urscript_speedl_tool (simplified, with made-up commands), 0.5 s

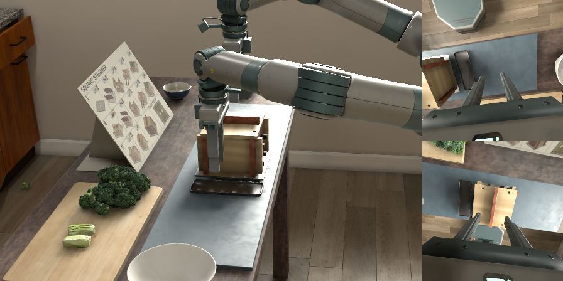R 34 743 1824, 0 100 0, 19 0 98, 70. L -27 810 1543, 0 100 0, -20 0 -98, 46. Base. Camera 976, -2 44 90, 100 5 0

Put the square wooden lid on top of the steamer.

right: speedl(in_tool([-0.016, 0.000, -0.019, 0.00, 0.00, 0.00]), a=5)
right: rq_move(116)
left: speedl(in_tool([0.000, 0.000, 0.000, 0.00, 0.00, 0.00]), a=5)
left: rq_move(163)
set_base([0.000, 0.000, 0.000])
